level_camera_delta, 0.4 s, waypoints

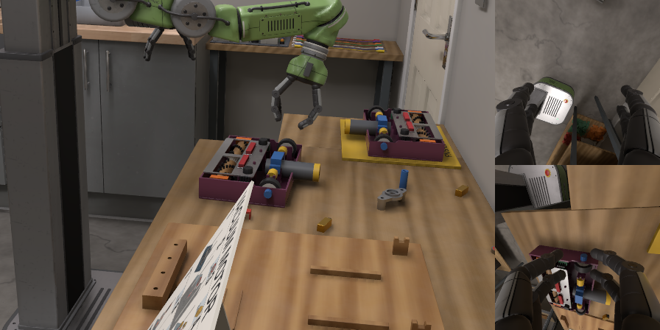R 118 439 1496, -29 94 -21, 95 26 -15, 40, tips 18 -29 146, 18 28 147, -18 28 146, -18 -28 147. L -235 439 2175, 0 100 0, 96 0 29, 126, tips 18 74 147, 18 -74 147, -18 -74 147, -18 74 147. Base. Camera 524, 1 35 94, 100 -4 0

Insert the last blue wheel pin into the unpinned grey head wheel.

R475430453500500500510t500495500i500505500m500506500r500495500 L500500500500500500500 B500500500
